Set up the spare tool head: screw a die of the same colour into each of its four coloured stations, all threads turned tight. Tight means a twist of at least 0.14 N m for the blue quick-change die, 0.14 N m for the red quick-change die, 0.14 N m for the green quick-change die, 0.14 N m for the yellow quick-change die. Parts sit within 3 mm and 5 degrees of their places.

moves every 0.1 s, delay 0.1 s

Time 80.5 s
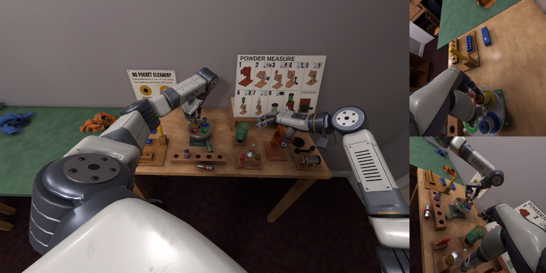C547 R562605356474594522429466562096t515488623i521606624m504606625r487607622l472604602e596593255 L488633411519598507593480530016t517476625i515434625m507456564r490458558l478460552e451582352 E542547

L500501500500502500500t499494500r500501507
L499501501500505500500t500499500i500501500
L499500501500518500500t500493498i501508498m499500500r501500500l501499500
L499500501500535500500t501487496i502514497m500500497r500500497l501499497
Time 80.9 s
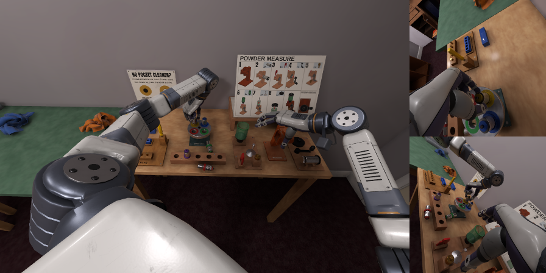C547 R562605356474594522429466562096t515488623i521606624m504606625r487607622l472604602e596593255 L488633411519598506595480525013t515471625i515431626m507456574r490460566l478461560e451582352 E542547

L499500502500549500500t501482494i502518495
L500500502500555500500m500500497r500500497e467488496
L500500502500558500500m500500497r500500497l501500498
L501500502500559500500m500500497l501500498
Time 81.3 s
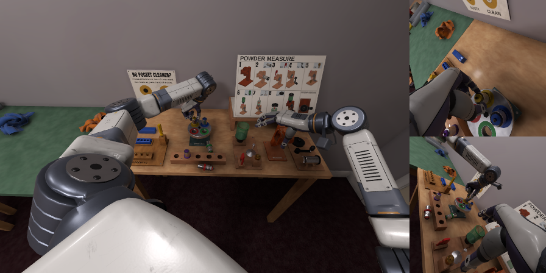C546 R562605356474594522429466562096t515488623i521606624m504606625r487607622l472604602e596593255 L489633411518598492590480461010t516470624i515434625m507456571r490460563l479461557e441579351 E542547

L501500502500559500500i503516495m500500497r500500497l500500498
L502499501500560500500m500500497r500500497l500500498
L502499501500560500500
L503500501500559499500m500500497r500499497l500499498
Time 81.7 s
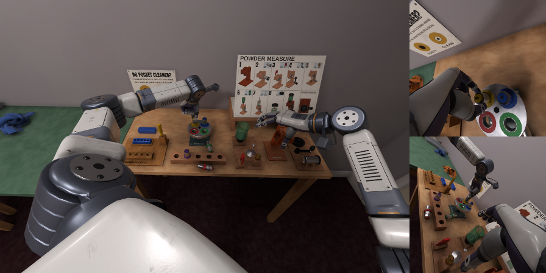C546 R562605356474594522429466562096t515488623i521606624m504606625r487607622l472604602e596593255 L489633411506598481533480408010t515470624i515434625m507456567r490460559l479460554e428574348 E542547

L503500500500558499500
L503499500500557499500
L503499499500555500500m500499498r500499499l500499498e495493499
L503499499500553500500
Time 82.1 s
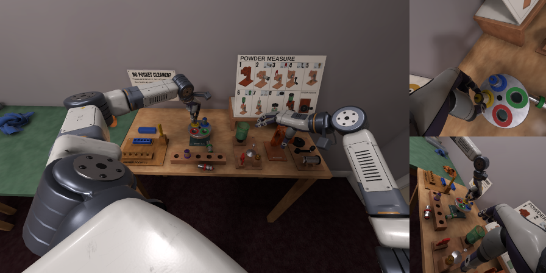C547 R562605356474594522429466562096t515488623i521606624m504606625r487607622l472604602e596593255 L489633411491598481458479412010t515470624i515434625m507456564r490459557l479459552e421570345 E542547

L503499499500553500500
L502500498500552499500t502483495r499499499
L502500498500554500500
L502500497500556500500
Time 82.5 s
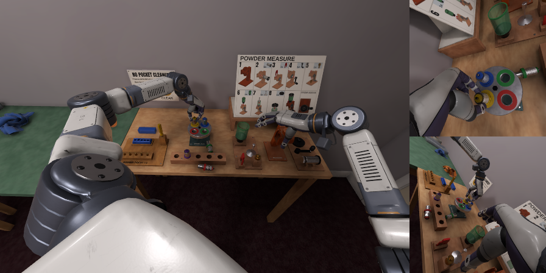C547 R562605356474594522429466562096t515488623i521606624m504606625r487607622l472604602e596593255 L489633411482598492410480460011t515470624i515434625m507455563r490458556l478459551e422571346 E542547

L501499497500559500500
L501500497500560500500
L501500497500561501500
L500500497500560501500e543497515
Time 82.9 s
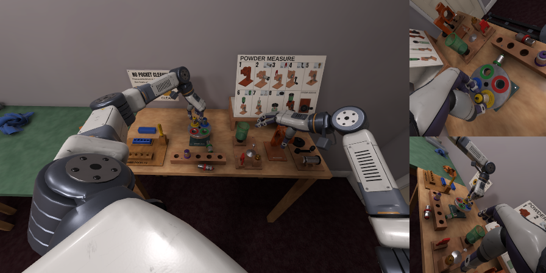C547 R562605356474594522429466562096t515488623i521606624m504606625r487607622l472604602e596593255 L489633411482598508409480536011t516471624i516434625m507455563r490458556l478459551e434575350 E542547

L499500497499560501500
L499499497499560501500
L498499497500558502500
L498499498500552502500
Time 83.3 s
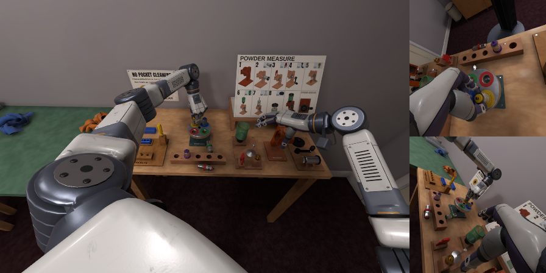C547 R562605356474594522429466562096t515488623i521606624m504606625r487607622l472604602e596592255 L489633411494598519463480591011t516471625i516435625m507455563r490458556l478459551e449573354 E542547

L498499498500541502500
L499499499500523501500
hold
hold
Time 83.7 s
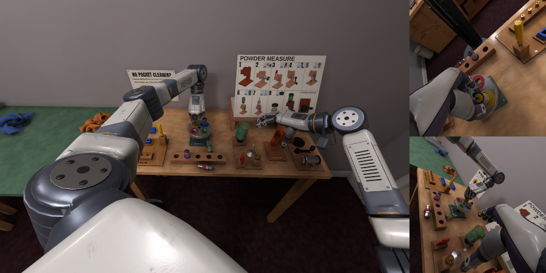C547 R562605356474594522429466562096t515488623i521606624m504606625r487607622l472604602e596592255 L489633411503598520508480598011t517471625i516435625m507455563r490458556l478459551e456572356 E542547

L499499499500500502500
hold
Lt500484495i501512496r500499500
Lt500493499i501505499
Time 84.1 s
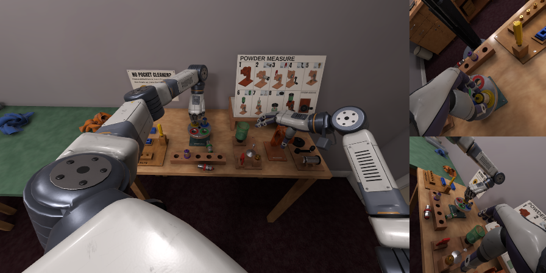C547 R562605356474594522429466562096t515488623i521606624m504606625r487607622l472604602e596592255 L489633411502598520509480598011t516471625i516435625m507455563r490458556l478459551e456572356 E542547

L499499499500498500500t500501500i500499500r500501500
L500498499500485500500t500502500i500498500r500501500
L501498499500469500500i500498500
L501499500500456501500e483501497
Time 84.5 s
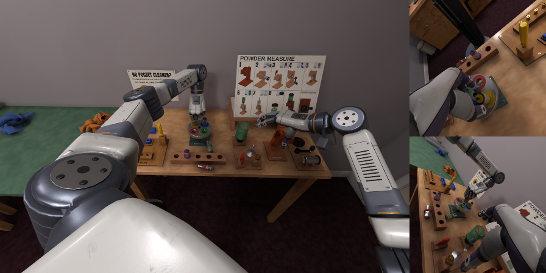C547 R562605356474594522429466562096t515488623i521606624m504606625r487607622l472604602e596593255 L489633411499598520496480598015t516474625i515433625m507455563r490458556l478459551e456572356 E542547

L501499501500449500500i500501500
L500499501500445500500
L500499501500444500500
L501500501500444500500
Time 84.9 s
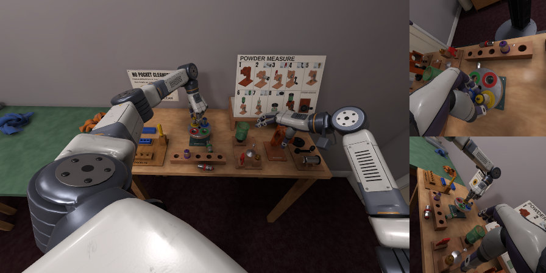C547 R562605356474594522429466562096t515488623i521606624m504606625r487607622l472604602e596593255 L489633411486598515434480573015t516474625i515433625m507455563r490458556l478459551e447574354 E542547

L501500502501444499500e458498487
L501500502501444499500
L500500502500444499500
L500500501500445499500t501499500
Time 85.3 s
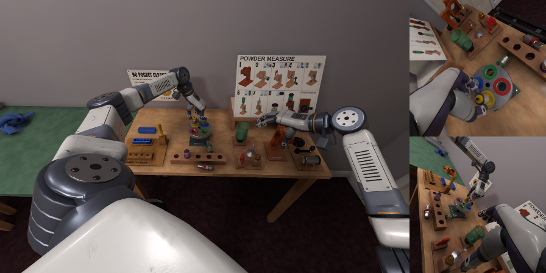C547 R562605356474594522429466562096t515488623i521606624m504606625r487607622l472604602e596593255 L489633411480598501402480507015t516474625i515433625m507455563r490458556l478459551e432574349 E542547

L499500501500445500500
L499500501500447500500
L499500502501448500500
L499500501501448500500i501502500
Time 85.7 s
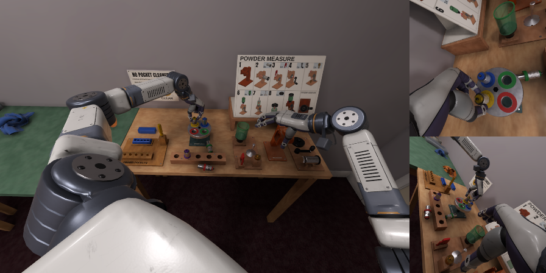C546 R562605356474594522429466562096t515488623i521606624m504606625r487607622l472604602e596593255 L489633411484598487423479439014t517473625i515433625m507455563r490458556l478459551e422570345 E542547

L498500501500447499500
L498500501500446499500e505501503
L498500501500445500500
L499500500500444500500i500503499
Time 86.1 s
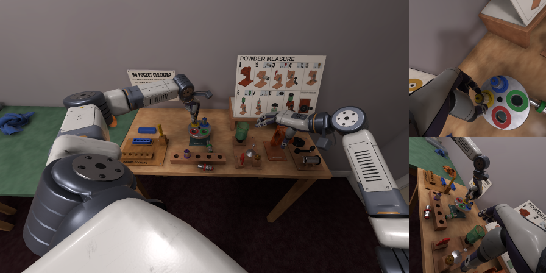C547 R562605356474594522429466562096t515488623i521606624m504606625r487607622l472604602e596593255 L489633411497598480482480404014t517473625i516433625m507455563r490458556l478459551e420570345 E542547

L498500500500443500500
L499500499500443500500
L499500498500443500500e529511510
L499501498500444500500
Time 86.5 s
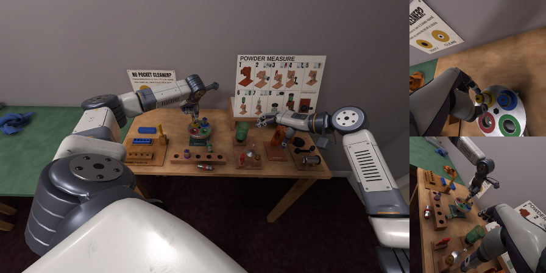C547 R562605356474594522429466562096t515488623i521606624m504606625r487607622l472604602e596593255 L488633411512598484555480419014t517473625i516434625m507455563r490458556l478459551e428574348 E542547

L499502498499445500500
L500502498499447500500i499503500
L500502497499453500500
L500501498499464500500t500500499
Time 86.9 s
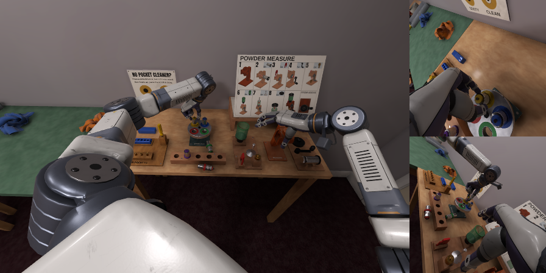C547 R562605356474594522429466562096t515488623i521606624m504606625r487607622l472604602e596592255 L488633411520598496595480477014t517473625i516434625m507455563r490458556l478459551e440579351 E542547

L501500498500481500500i500503499
L501500499
hold
hold
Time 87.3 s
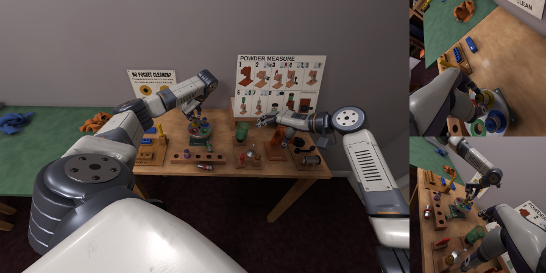C547 R562605356474594522429466562096t515488623i521606624m504606625r487607622l472604602e596592255 L488633411520598501598480501014t517474624i515434625m507455563r490458556l478459551e446581351 E542547

L501500500t498497500i500499500m500501511r500502510l501502508
L501500500500501500500l501502509
L501500500500502500500t498496500i500498500
L500500500500505500500t500496499i501506499
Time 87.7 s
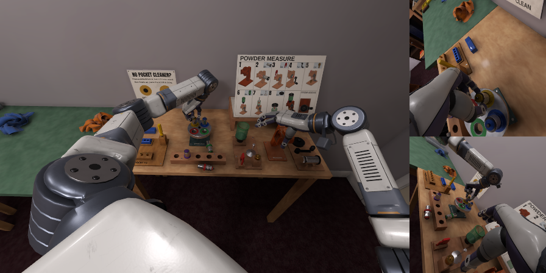C547 R562605356474594522429466562096t515488623i521606624m504606625r487607622l472604602e596592255 L489633411520598500598480500013t515472624i515432625m507457572r490460565l479461558e446581352 E542547

L499500501500520500500t502484495i503519494m500500498r500499498l500500499
L499500501500537500500t503472489i505531488m500500497r500500497l500500497
L500500502500547500500t503469487i505533486e472488496
L501500502500550500500t503469487i505532486m500500497r500500497l501500497
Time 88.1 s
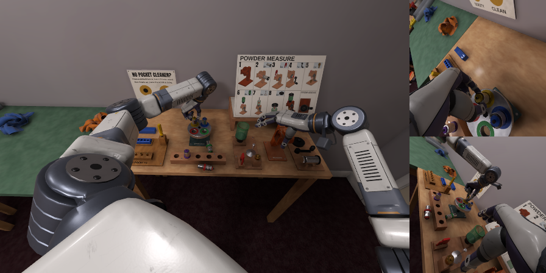C547 R562605356474594522429466562096t515488623i521606624m504606625r487607622l472604602e596592255 L488633411519598494592480467010t516470624i516435625m507456571r490460564l479461557e442580351 E542547

L502499502500549500500m500500497r500500497
L502500502500550500500t505468486m500500497l501499498
L502500501500550500500m500500497r500500497l500500498
L502500501500549499500
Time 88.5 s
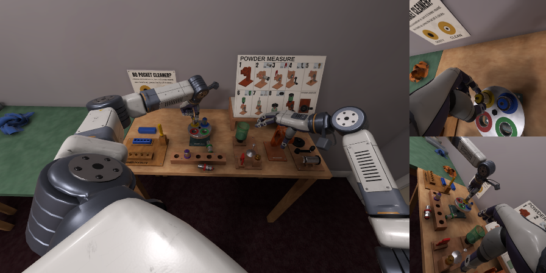C547 R562605356474594522429466562096t515488623i521606624m504606625r487607622l472604602e596593255 L488634411510598483551480416009t515470624i517435625m507456568r490460561l479460555e431575349 E542547

L503500500500549499500m500500497r500499497l500500498
L503500500500549499500
L503500500500550500500t506469486m500500497r500499498l500499498
L503500499500551500500
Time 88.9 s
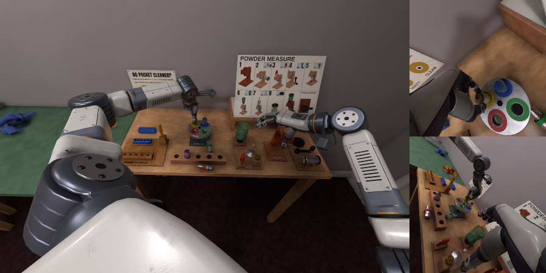C547 R562605356474594522429466562096t515488623i521606624m504606625r487607622l472604602e596593255 L489634411498598480488480403009t515470624i517435625m507456565r490459558l479460553e422571345 E542547

L503500499500550500500
L503500499499550500500m500499499r500499499l500499499
L503500498499550500500e507501504
L503500498500550500500
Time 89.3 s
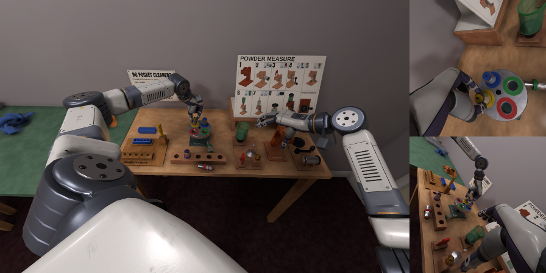C547 R562605356474594522429466562096t515488623i521606624m504606625r487607622l472604602e596593255 L489634411485598486429480432010t516470624i517435625m507456563r490459557l478459551e421570345 E542547

L502500498500550500500t506468486i504531486r499498499
L502500497499550500500
L502500497499550501500
L501500497500548501500
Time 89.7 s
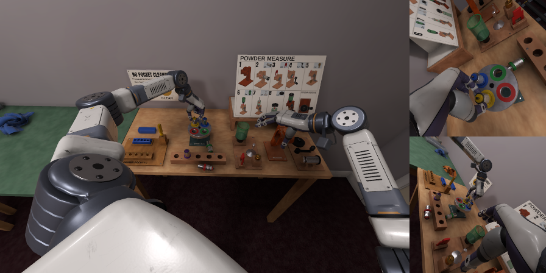C547 R562605356474594522429466562096t515488623i521606624m504606625r487607622l472604602e596592255 L489633411481598498402481492010t517470624i516436625m507455562r490457556l478459551e426572347 E542547

L501500497500538501500
L501500497499526501500
L500500497499519501500i505529487
L500500497499517501500
